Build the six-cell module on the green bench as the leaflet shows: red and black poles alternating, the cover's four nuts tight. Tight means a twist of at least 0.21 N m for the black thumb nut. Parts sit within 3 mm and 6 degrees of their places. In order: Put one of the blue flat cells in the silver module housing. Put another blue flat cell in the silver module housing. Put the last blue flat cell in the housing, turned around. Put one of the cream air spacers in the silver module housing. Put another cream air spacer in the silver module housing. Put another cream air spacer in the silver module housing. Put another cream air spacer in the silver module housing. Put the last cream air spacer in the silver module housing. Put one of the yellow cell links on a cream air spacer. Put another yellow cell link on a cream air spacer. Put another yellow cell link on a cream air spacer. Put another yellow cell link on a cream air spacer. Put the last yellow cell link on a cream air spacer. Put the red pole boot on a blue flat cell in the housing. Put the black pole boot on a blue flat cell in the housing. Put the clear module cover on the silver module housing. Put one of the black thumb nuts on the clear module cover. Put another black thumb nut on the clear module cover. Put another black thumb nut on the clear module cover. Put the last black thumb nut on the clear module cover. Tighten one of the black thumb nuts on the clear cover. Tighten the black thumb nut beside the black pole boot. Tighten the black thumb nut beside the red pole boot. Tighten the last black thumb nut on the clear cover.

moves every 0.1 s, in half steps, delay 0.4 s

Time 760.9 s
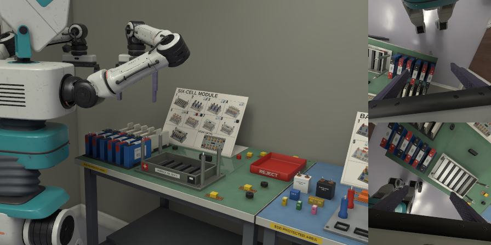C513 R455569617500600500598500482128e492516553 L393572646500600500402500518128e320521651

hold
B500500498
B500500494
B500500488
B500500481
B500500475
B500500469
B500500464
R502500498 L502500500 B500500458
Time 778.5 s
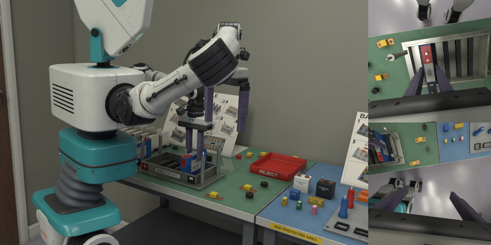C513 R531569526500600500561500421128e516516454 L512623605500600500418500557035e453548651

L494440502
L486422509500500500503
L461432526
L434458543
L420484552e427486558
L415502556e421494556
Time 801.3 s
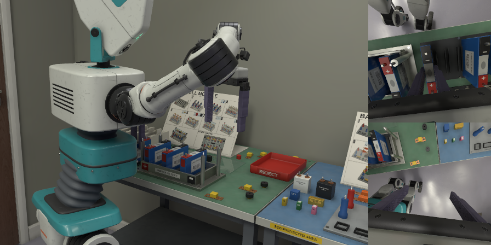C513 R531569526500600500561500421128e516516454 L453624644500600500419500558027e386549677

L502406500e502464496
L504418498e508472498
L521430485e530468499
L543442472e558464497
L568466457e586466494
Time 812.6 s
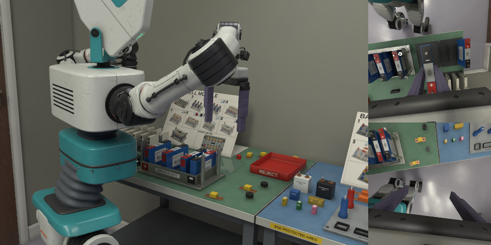C513 R531569526500600500561500421128e516516454 L450587647499600500418499557027e380536674

L593500439e609478479
L593502437e605480471
L591504440e600486465
L593504439e596492459
L591504442e594496451
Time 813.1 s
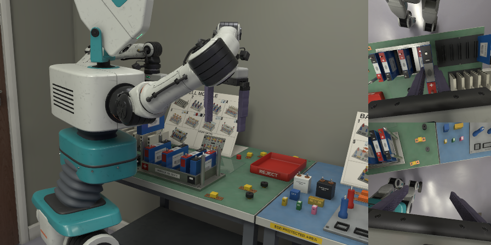C513 R531569526500600500561500421128e516515454 L473588632499600500418499557027e411528672

L585504444e582498450
L564502459e558498459
L541500474e535500474
L519498489e516502489
Le502500498
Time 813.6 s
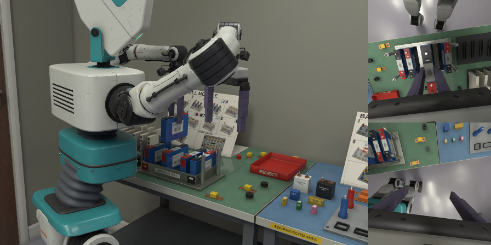C513 R531569526500600500561500421128e516515454 L497590615499600500418499557027e438526660

L502494500
hold
L500498500
L500516500
L500536500
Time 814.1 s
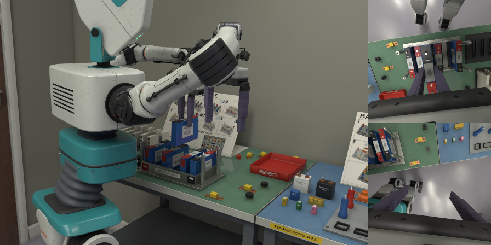C513 R531569526500600500561500421128e516516454 L503591612500600500418500557027e442526656

L498548500
L498550498
L498550500
L500548498
L500546498
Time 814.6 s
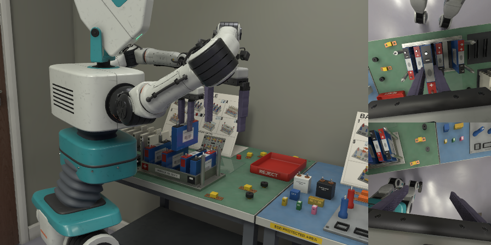C513 R531569526500600500561500421128e516516454 L503599612500600500418500557027e443530657

L500544500e504518502
L500540500e502514502
L498536500e504514500
L500532500
L500524500
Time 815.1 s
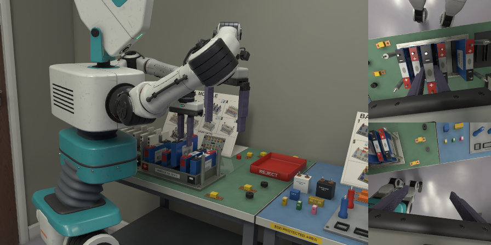C513 R531569526500600500561500421128e516516454 L503615612500600500418500557027e445537658

L500514500
L500514500500498498510
L500506500500500498508
L500500500500500500500
hold
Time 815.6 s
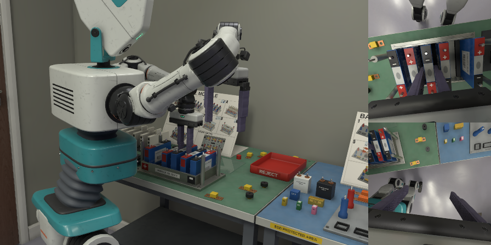C513 R531569526500600500561500421128e516516454 L503623612500600500418500557027e446541658

hold
hold
hold
hold
L500486498
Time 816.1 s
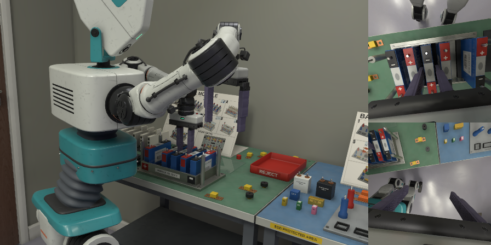C513 R531569526500600500561500421128e516516454 L503623612500600500418500557035e446541658

L498466500
L494438504
L486420509500500500503
L459432526
L434458543
L420484554e418488546
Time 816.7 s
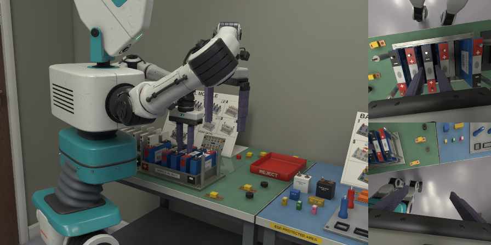C513 R531569526500600500561500421128e516516454 L503616612500600500418500557035e444538659

L413502558e408498546
L413508558e402506543
L413508558
L411508558
L411508558
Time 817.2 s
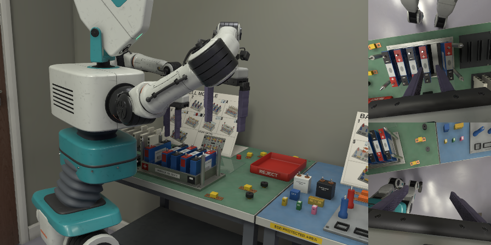C513 R531569526500600500561500421128e516516454 L485606624501600500418501557038e425533669

L413508558
L413508558
L413508558
L413508558
L413508558
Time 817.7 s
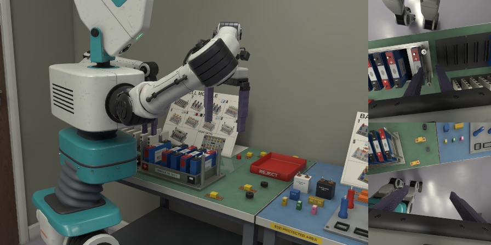C513 R531569526500600500561500421128e516516454 L461608640501600499418501557038e394538676

L413506558
L413506558
L415508558
L415508560
L413508560e431536441
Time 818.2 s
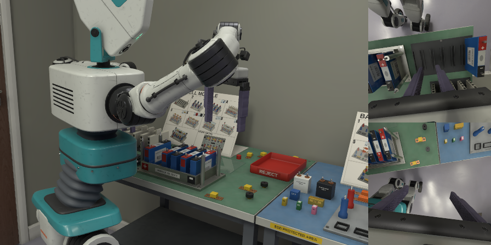C513 R531569526500600500561500421128e516516454 L434610657501600499418501557038e362547670

L415506556
L422506552
L440506541
L463504528
L483500513
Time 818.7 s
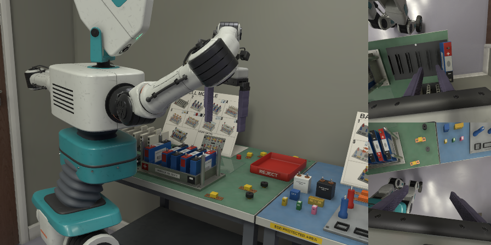C513 R531569526500600500561500421128e516516454 L411612673501600499418501557038e340557654

L494500504
hold
hold
hold
hold
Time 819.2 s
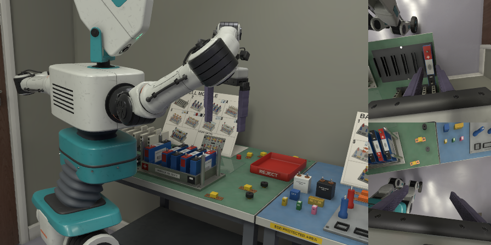C513 R531569526500600500561500421128e516516454 L404613678500600500418500557038e336559648

L502512500
L502526500502502500500
L502538500
L500544502500500500500
L500540500
L500530500e500506498
L500520500
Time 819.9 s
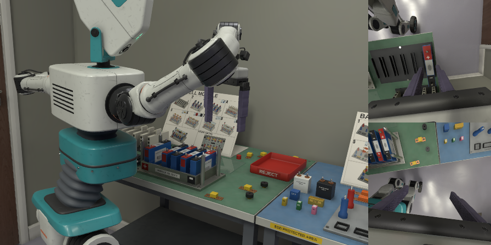C513 R531569526500600500561500421128e516516454 L404618678500600501418500557038e335559648

L500510502
L500504500
hold
L500500500500500500462
hold
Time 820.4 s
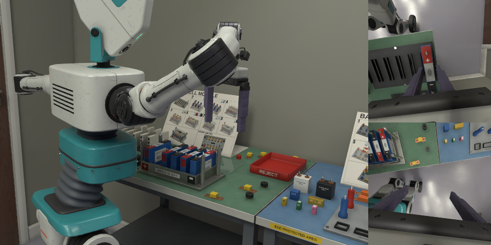C513 R531569526500600500561500421128e516516454 L404625678500600500418500557038e335559648

hold
hold
hold
hold
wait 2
L500484500
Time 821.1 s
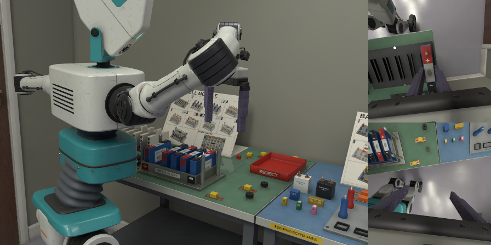C513 R531569526500600500561500421128e516516454 L404626678500600500418500557027e335559648

L500466500
L502436500
L502410500
L502400500
L500400500e515498519
L500408500e519498523
L504418498502498500500
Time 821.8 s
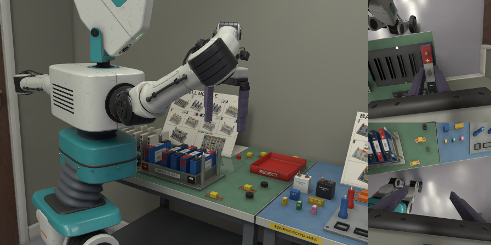C513 R531569526500600500561500421128e516516454 L404616678500600500418500557027e336559649

L517430489500482500500
Re502500500 L533442480500464500500e525462527
L552464465500442500500e532464531
L572488452500424500500
L580494448502414500500
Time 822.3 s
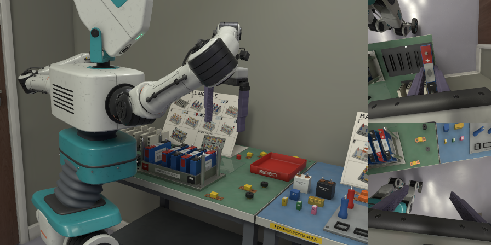C513 R531569526500600500561500421128e516516454 L404592678500600500416500555027e342556655

L582496446500412498500
L582496446500410498500
L583496446500408498500
L585496444500406498500
L585496444500406498500
